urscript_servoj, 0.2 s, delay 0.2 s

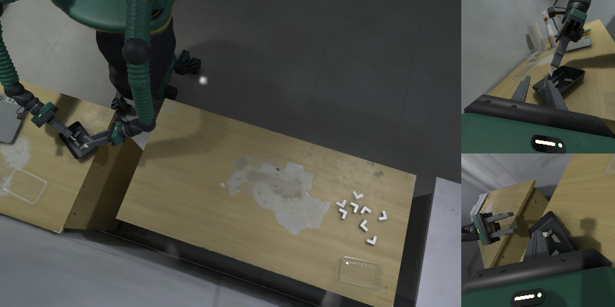R joints 13 70 22 77 66 38 85, 655 9 832, 31 78 -55, 62 -60 -50, 0. L joints 21 76 4 77 93 70 -9, 656 129 847, 51 -83 -21, -75 -32 -57, 37. Torso joints 623. Base. Camera 865 812 2178, -25 -7 -97, -31 95 1
servoj([0.2316, 1.2229, 0.3760, 1.3378, 1.1472, 0.6675, 1.4834]) # right
rq_move(255) # right
servoj([0.3628, 1.3258, 0.0742, 1.3443, 1.6285, 1.2236, -0.1537]) # left
rq_move(169) # left
set_torso([0.623])
set_base([0.000, 0.000, 0.0000])

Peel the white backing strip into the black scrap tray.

servoj([0.2197, 1.3456, 0.3792, 1.2487, 1.1534, 0.6582, 1.4310]) # right
rq_move(254) # right
servoj([0.4803, 1.1514, 0.0099, 1.6431, 1.7502, 1.1093, -0.0534]) # left
rq_move(191) # left
set_base([0.000, 0.000, -0.0002])
